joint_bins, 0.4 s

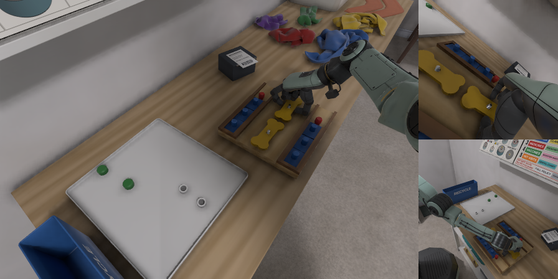R joints 53 49 29 36 -63 -73, 595 -489 23, 0 0 -100, 99 13 0, 29, tips 22 24 128, 22 90 129, 8 54 76, -14 51 67. Torso joints 664. Base. Camera 362 101 573, 47 -42 -78, -69 -72 -3

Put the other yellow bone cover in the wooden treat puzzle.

128 124 143 125 119 135 57 128 127 128 127 126 129 127 129 136 128 127 136 128 128 128 128
